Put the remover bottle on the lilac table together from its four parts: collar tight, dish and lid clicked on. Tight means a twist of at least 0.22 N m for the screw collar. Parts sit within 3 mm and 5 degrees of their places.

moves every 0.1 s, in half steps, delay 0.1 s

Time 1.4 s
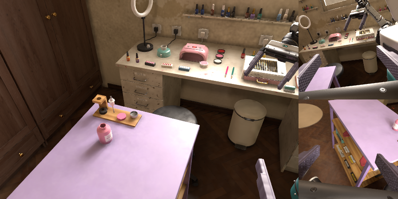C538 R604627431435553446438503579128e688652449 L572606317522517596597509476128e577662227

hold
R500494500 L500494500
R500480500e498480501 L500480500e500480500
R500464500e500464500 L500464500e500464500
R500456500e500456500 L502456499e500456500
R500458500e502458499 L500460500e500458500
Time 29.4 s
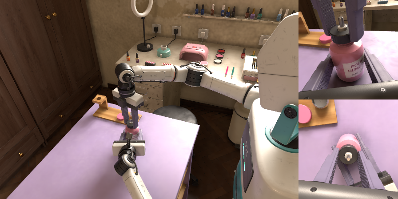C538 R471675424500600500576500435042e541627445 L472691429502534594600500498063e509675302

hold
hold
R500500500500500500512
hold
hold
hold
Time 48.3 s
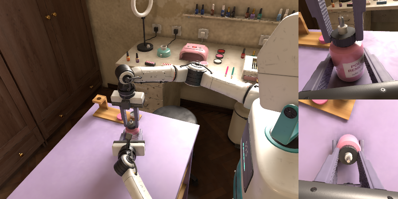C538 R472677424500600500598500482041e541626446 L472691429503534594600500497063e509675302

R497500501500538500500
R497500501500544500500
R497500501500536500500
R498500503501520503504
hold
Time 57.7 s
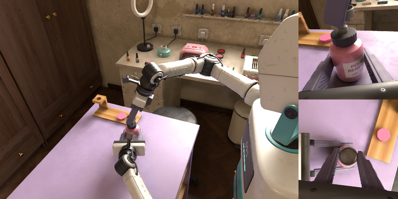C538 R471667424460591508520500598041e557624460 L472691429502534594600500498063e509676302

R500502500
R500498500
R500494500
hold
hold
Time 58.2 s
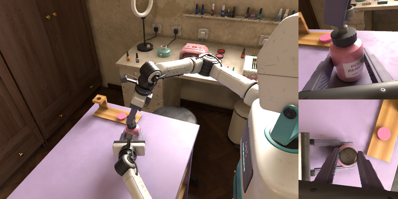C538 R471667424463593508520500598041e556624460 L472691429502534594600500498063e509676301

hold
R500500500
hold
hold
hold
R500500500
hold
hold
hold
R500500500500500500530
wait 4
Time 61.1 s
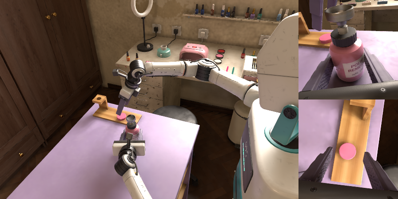C538 R456682458463592514536501593071e555630459 L472691429502534594600500498063e509676301

hold
hold
R500502500
R496516502
R493532503
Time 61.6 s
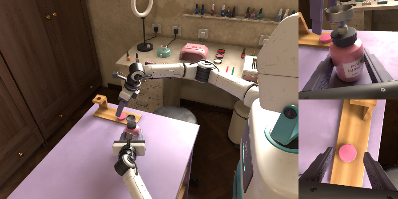C538 R456684459462592514536500593071e555631459 L472691429502534594600500498063e509676302

R493538503
R494534501
R494528501
R494522501
R499512502
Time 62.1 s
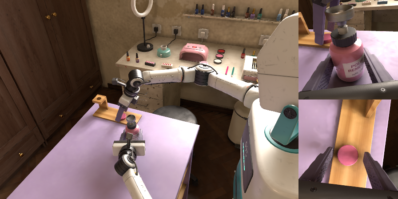C538 R454693459463592514536500593071e554635458 L472691429502534594600500498063e509676301

hold
hold
R500500500500500500464
hold
hold
hold
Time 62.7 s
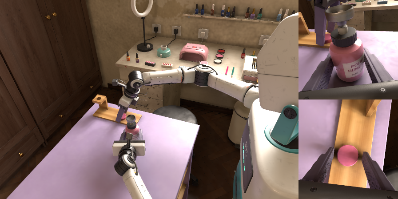C538 R454694459463592514536500593054e554635458 L472691429502534594600500498063e509676302

hold
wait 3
R507480497
R513458495
R524434492
R531420487500496500500
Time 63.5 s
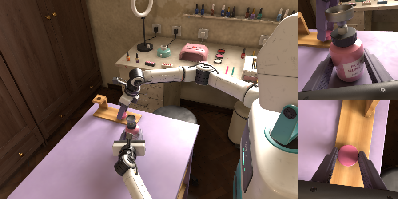C538 R455690459462592514536500593047e555634459 L472691429502534594600500498063e509676301

R523408487501494498500
R517406485499492497500
R528418466498490499500e513460506
R546438447500490500500
R559460434500492500500
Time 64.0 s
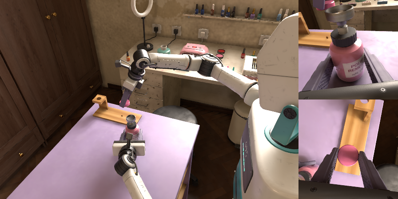C538 R462666453462592512530500595047e559624462 L472691429502534594600500498063e509676301

R565478426498492499500
R565486426499492497500
R561488428499492497500
R548492443498494499500
R533496462498496499500
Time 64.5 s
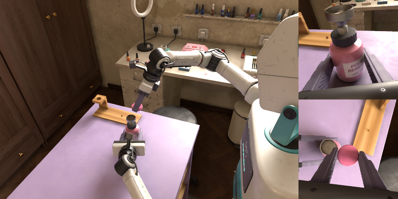C538 R479659434461591510522499597047e566621466 L472691429502534594600500498063e509676301

R518500481
R504500493
hold
hold
hold
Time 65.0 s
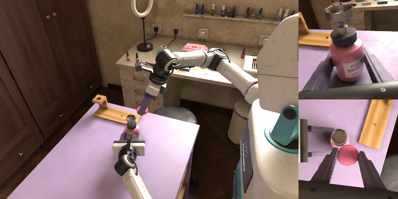C538 R484658429461592508521500598047e567621466 L472691429502534594600500498063e509676301

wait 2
R483502493
R465504488
R451508484
R449508482
R461510486
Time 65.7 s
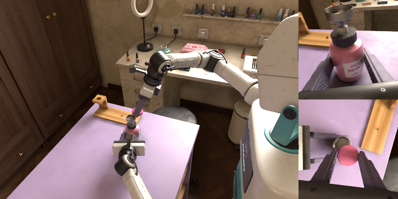C538 R477659426461592508521500598047e561621463 L472691429502534594600500498063e509676301

R475510490
R488512497
R496516499
R500516500
R500512500
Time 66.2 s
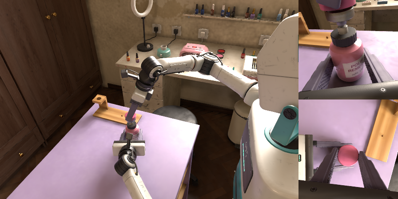C538 R471662424461592508521500598047e556622460 L472691429502534594600500498063e509676301

R500508500
hold
hold
hold
R500504500
R500508500
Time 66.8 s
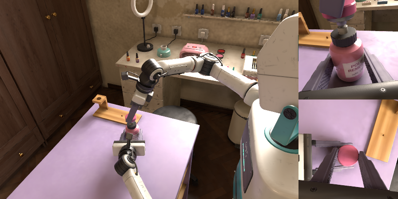C538 R471664424461592508521500598047e557623460 L472691429502534594600500498063e509676301

R503512499
R503518499
R503524499
R506530499
R506532499
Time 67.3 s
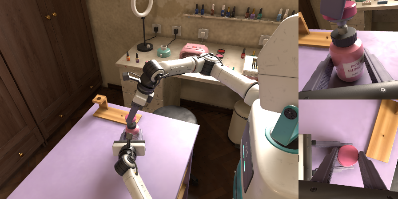C538 R471665424459591509521500598047e557624461 L472691429502534594600500498063e509676302

R506534499
hold
hold
R503526499
R503516499
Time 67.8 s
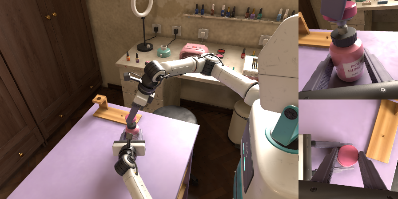C538 R471665424458590509521500598047e558624461 L472691429502534594600500498063e509676302

R501508498
R500502500
R500498500
R500496500
R498494499
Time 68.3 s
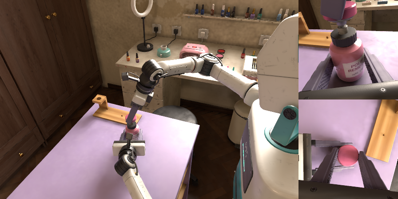C538 R471665424461592508521500598047e557623460 L472691429502534594600500498063e509676301

hold
hold
hold
R500500500500500500500 L500498500500500500500
hold
hold
hold
L500498500
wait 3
R500500500500500500525 L500500500500500500536
hold
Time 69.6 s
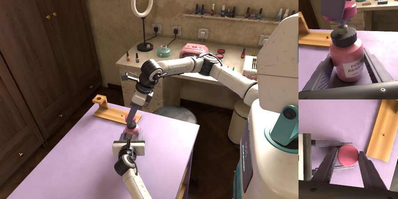C538 R471665424461592508521500598047e556623460 L472691429502534594600500498063e509676301

hold
hold
hold
hold
R500496500 L501500496
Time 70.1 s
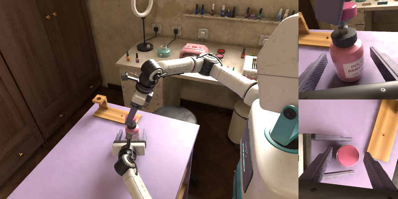C538 R471665424461592508521500598072e556623460 L472691429502534594600500498099e509676301

R500484500 L501494481
R503468499 L501488467
R514456497 L501480455
R527452496 L500476447
R536456493 L499472444
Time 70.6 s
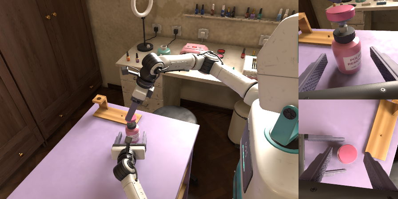C538 R473657424461592508521500598072e556620459 L472688421502534594600500498099e508677295

R537464491 L500474447
R531474494 L499480456
R521482497500500500500 L500486468
L500494486
hold
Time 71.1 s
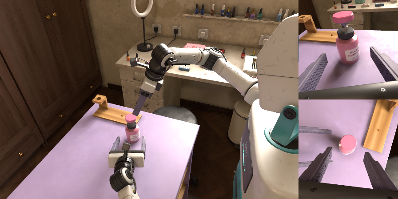C538 R481649422461592508521500598072e560617461 L472682409502534594600500498099e507677282

L500500500
hold
hold
hold
R500500500
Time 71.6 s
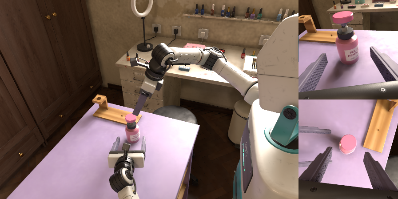C538 R481649422461592508521500598072e560617461 L472682409502534594600499498099e507677282

hold
hold
hold
hold
hold
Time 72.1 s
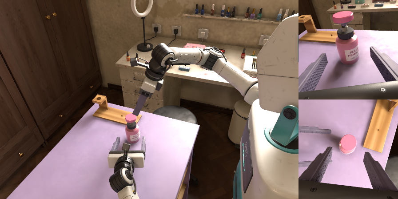C538 R481649422461592508521500598072e560617461 L472682409502534594600500498099e507677282

done
